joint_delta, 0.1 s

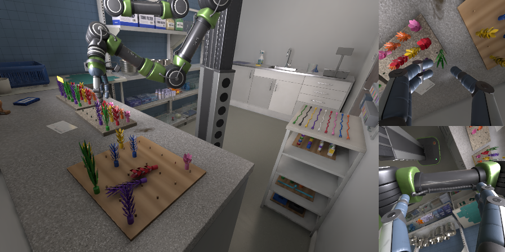R joints 0 79 129 0 111 0, 258 -222 1550, 0 0 -100, 100 0 0, 126, tips 0 -75 146, 12 74 147, -12 74 147. L joints -6 22 102 -43 -110 -119, 580 243 1086, 0 0 -100, 25 97 0, 33, tips 0 26 146, 12 -25 146, -12 -25 146. Torso joints 745. Base. Camera 558 1020 1324, -40 -80 -45, -91 41 6

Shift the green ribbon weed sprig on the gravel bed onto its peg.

L501498497500504500501t500500500i500501500m500501500 B500500500
